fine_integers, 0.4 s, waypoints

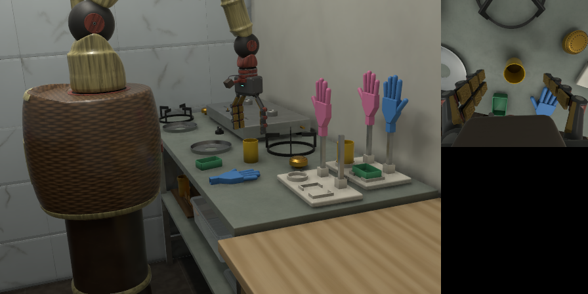R 503 117 935, 1 -1 -100, 49 -87 1, 114. Base. Camera 216 -1432 1322, 11 96 -27, 99 -13 -5
50344,11670,93533,30266,8005,109,11357,0,0,0

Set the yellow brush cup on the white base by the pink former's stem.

50234,11767,93320,30383,8055,51,11356,1,6,1
